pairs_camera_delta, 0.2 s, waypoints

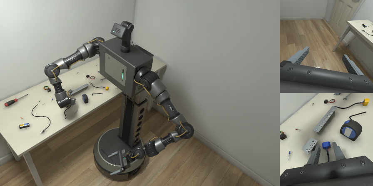R -585 60 1837, -5 -5 100, 99 12 5, 41. L -181 463 1375, -88 44 19, -21 -70 68, 110. Base. Camera 1404, 12 -73 -67

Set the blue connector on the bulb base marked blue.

R: position x=-2 y=+8 z=+21 rotation rx=-0.1 ry=-0.1 rz=-0.2 | L: position x=-1 y=+0 z=+1 | base forward=+0 left=+0 turn_left=-0.1
